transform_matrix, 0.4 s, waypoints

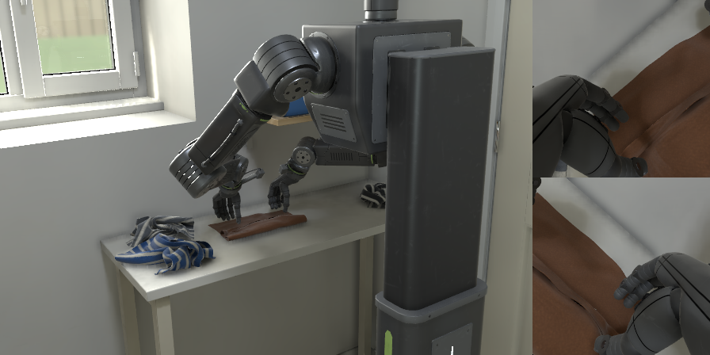R 558 -81 846, -8 13 -99, 99 10 -7, 40, tips 13 13 105, 18 66 105, 3 66 105, -11 66 102, -23 68 92. L 560 71 846, -9 -12 -99, -99 9 7, 39, tips 13 -14 105, 17 -66 105, 3 -65 105, -11 -66 102, -23 -68 92. Base. Camera -798 792 1420, 82 -50 -29, -53 -85 -3
right matrix: -0.089 0.992 -0.085 0.558 0.987 0.099 0.125 -0.081 0.133 -0.073 -0.988 0.846; gripper: 0.040; thumb: 0.013 0.013 0.105; index: 0.018 0.066 0.105; middle: 0.003 0.066 0.105; ring: -0.011 0.066 0.102; little: -0.023 0.068 0.092
left matrix: -0.081 -0.993 -0.085 0.560 -0.989 0.091 -0.119 0.071 0.126 0.075 -0.989 0.846; gripper: 0.039; thumb: 0.013 -0.014 0.105; index: 0.017 -0.066 0.105; middle: 0.003 -0.065 0.105; ring: -0.011 -0.066 0.102; little: -0.023 -0.068 0.092
base: 0.000 0.000 0.000

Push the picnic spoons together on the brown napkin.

right matrix: -0.140 0.989 -0.044 0.550 0.971 0.146 0.187 -0.068 0.192 -0.017 -0.981 0.848; gripper: 0.053; thumb: 0.013 0.007 0.105; index: 0.018 0.072 0.105; middle: 0.003 0.071 0.105; ring: -0.011 0.073 0.102; little: -0.024 0.074 0.092
left matrix: -0.132 -0.990 -0.045 0.550 -0.973 0.138 -0.184 0.057 0.189 0.019 -0.982 0.849; gripper: 0.053; thumb: 0.012 -0.007 0.105; index: 0.017 -0.072 0.105; middle: 0.003 -0.071 0.105; ring: -0.011 -0.072 0.102; little: -0.023 -0.073 0.092
